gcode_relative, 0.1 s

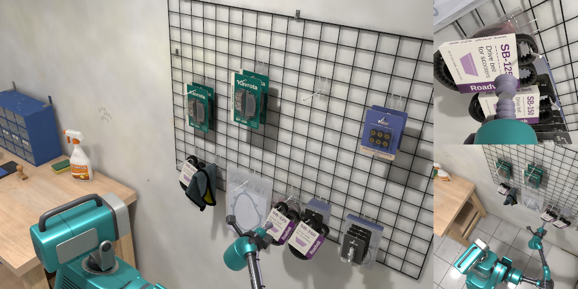R 483 -293 1203, 100 2 -8, 8 -21 97, 40. Camera -406 -743 2042, 70 52 -49, 60 -80 0

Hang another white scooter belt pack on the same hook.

G91 G1 X12.2 Y0.0 Z-2.0 A-0.1 B-0.3 C0.2 S0.0
